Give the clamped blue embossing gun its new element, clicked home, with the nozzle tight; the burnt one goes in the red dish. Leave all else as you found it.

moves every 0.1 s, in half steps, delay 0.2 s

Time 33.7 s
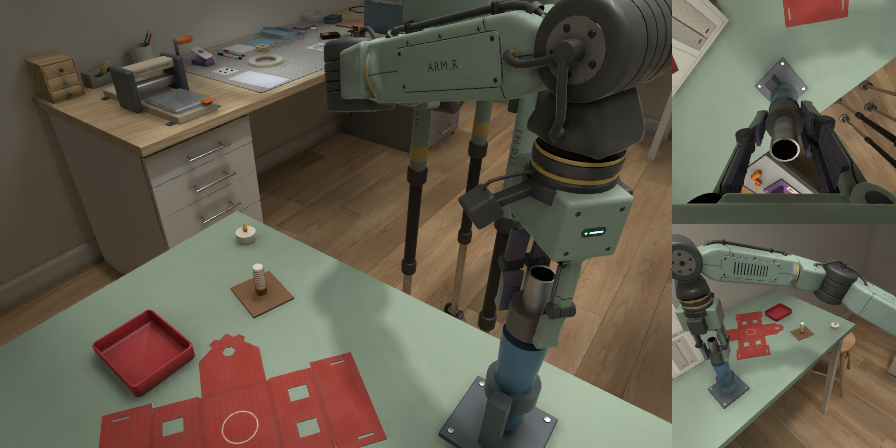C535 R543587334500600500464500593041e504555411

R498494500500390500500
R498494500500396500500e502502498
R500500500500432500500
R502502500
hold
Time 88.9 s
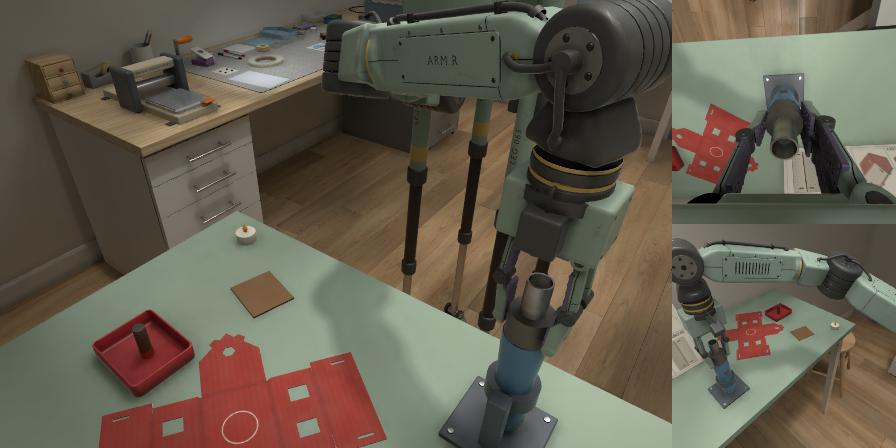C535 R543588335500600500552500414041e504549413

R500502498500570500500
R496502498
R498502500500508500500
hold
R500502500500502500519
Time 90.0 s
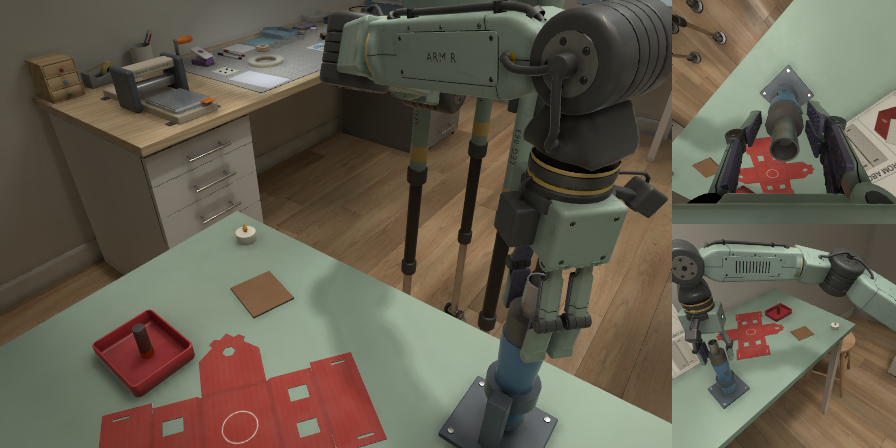C535 R543589335500600500514500401060e504548414

hold
R500454500500500500525
R500412500498500500500
R502400502490500501500e522452516
R500422504480500500500e491458529
R497444510472500501500e456478537
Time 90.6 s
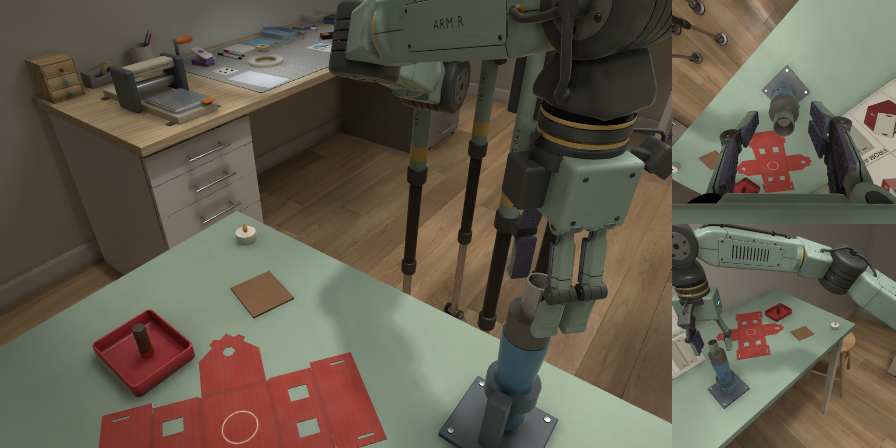C535 R543573335500600495514495401076e508542415

R498456518466500500500e432498542
R501466526464500500500e424512544
R499472532462500500500e424520544
R500476536462500500500e426526544
R500478536462500500500e434532539
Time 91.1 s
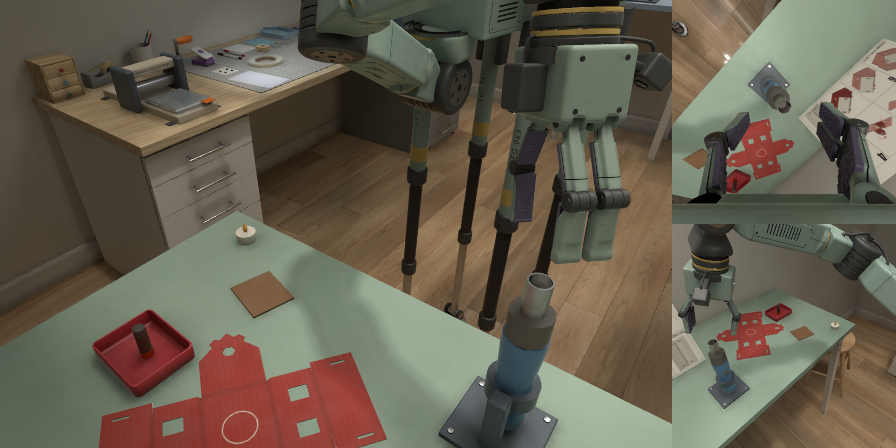C535 R543563340499594467514468406085e492541426

R500478536464500500500e443538534
R500478536464500498500e448532538
R500478538464500500500
R500480536466500500500
R501488524478500500500
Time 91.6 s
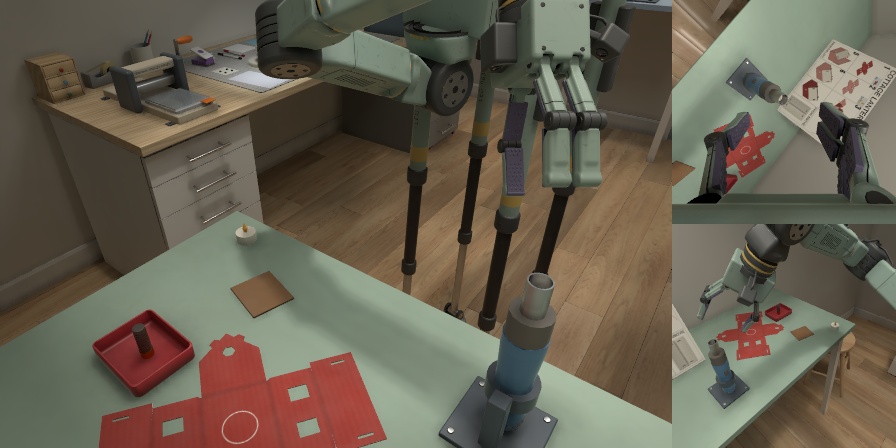C535 R543557351499575434514435426085e477548437

hold
hold
hold
hold
hold
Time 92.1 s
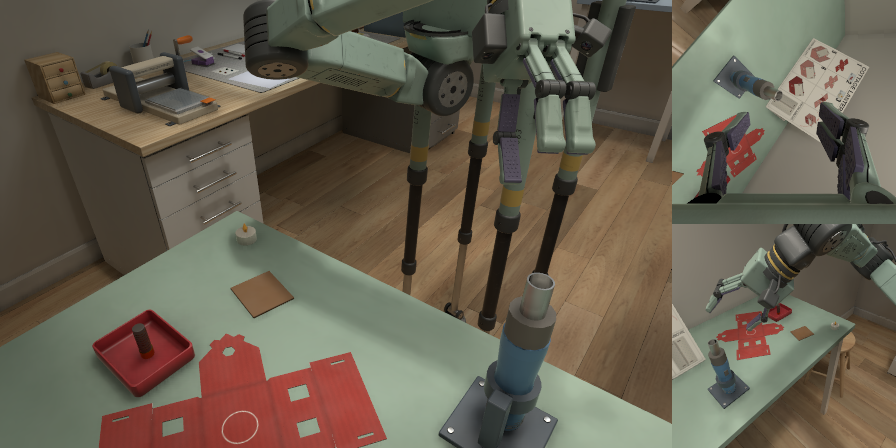C535 R543556353499570429514430430085e474550440

hold
hold
hold
hold
hold
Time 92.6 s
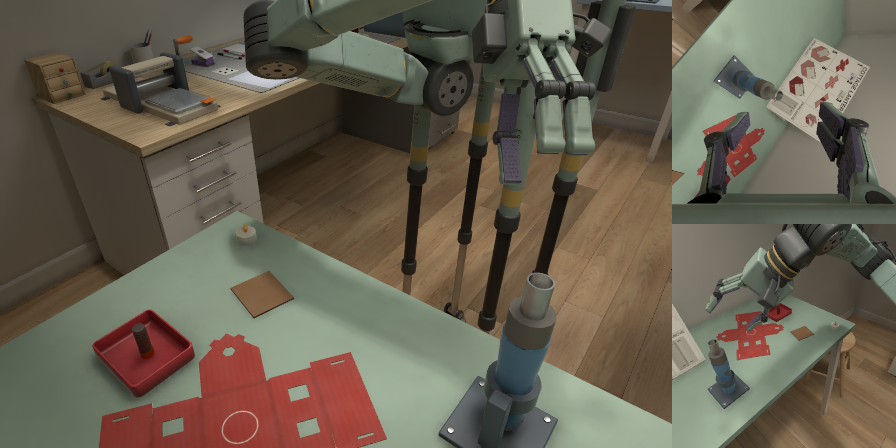C535 R543556353499571429514430430085e474550440

hold
hold
hold
hold
hold
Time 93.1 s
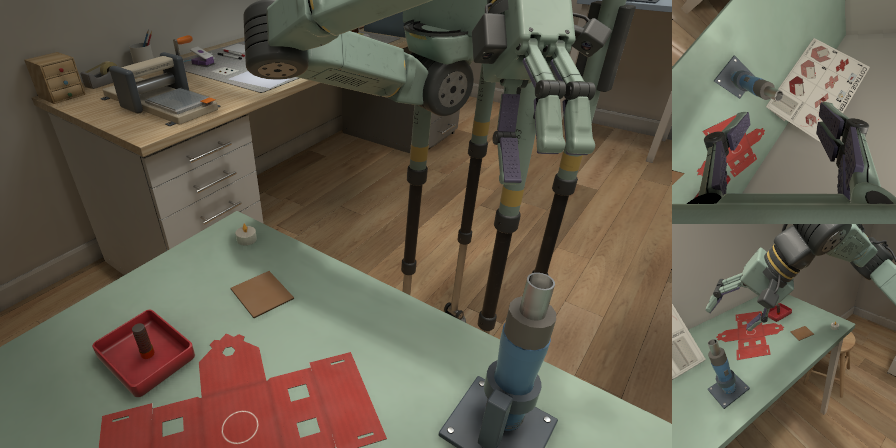C535 R543556353499571429514430430085e474550440

done
